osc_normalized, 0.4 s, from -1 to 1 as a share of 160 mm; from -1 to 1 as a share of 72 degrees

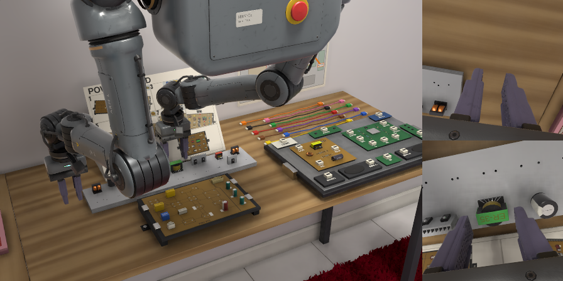R 456 -22 50, 0 0 -100, 0 100 0, 52. L 330 321 93, 0 0 -100, -1 100 0, 25. Base. Camera -787 451 840, 79 -38 -49, -45 -89 -2

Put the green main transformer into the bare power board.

[0.004, -0.002, -0.064, 0.000, 0.000, 0.000, -0.12, 0.000, 0.000, 0.000, 0.000, 0.000, 0.000, 0.46, 0.000, 0.000, 0.000]
